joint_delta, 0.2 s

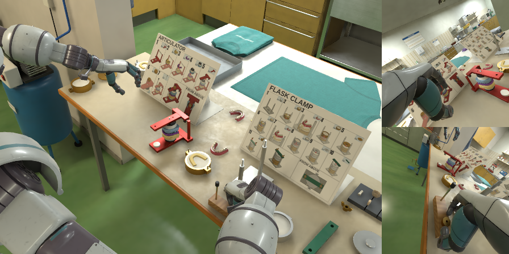R joints 46 63 -35 99 92 -62 -47, 630 -372 30, 0 0 -100, 45 89 0, 20, tips 24 30 133, 25 87 135, 8 54 93. L joints 125 74 -122 122 36 -26 59, 683 282 202, 33 -16 -93, -85 37 -37, 52, tips 21 -22 153, 30 -94 155, 6 -94 155. Torso joints 513. Base. Camera -7 -818 1051, 53 55 -64, 72 -69 0

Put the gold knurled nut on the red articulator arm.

R500500500500499500500487t500510500i501491500m500500500 L500500500500501500500499t500500500m500500500 B500500500
